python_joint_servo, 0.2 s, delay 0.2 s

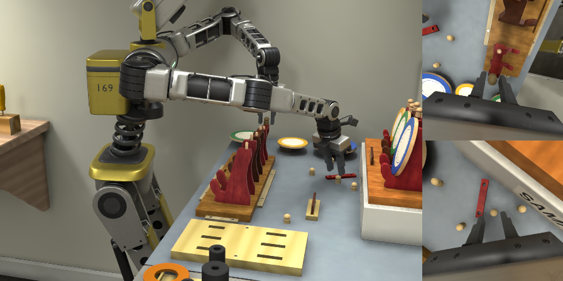R joints 83 -2 -108 41 -83 55 6, 608 25 48, 24 20 -95, 62 -78 -1, 35. L joints 115 42 -120 114 -78 71 144, 397 167 160, 0 0 -100, -98 21 0, 28. Torso joints 438. Base. Camera 296 -1525 640, -5 95 -31, 100 5 0
right.servo_j([1.444, -0.037, -1.881, 0.724, -1.449, 0.959, 0.099])
right.gripper.move(0.035)
left.servo_j([1.999, 0.732, -2.099, 1.993, -1.365, 1.238, 2.505])
left.gripper.move(0.028)
torso.move(0.438)
base.move(0.000, 0.000, 0.000)

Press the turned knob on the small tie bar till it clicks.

right.servo_j([1.445, -0.036, -1.881, 0.726, -1.449, 0.958, 0.100])
left.servo_j([2.011, 0.736, -2.090, 1.995, -1.353, 1.250, 2.502])
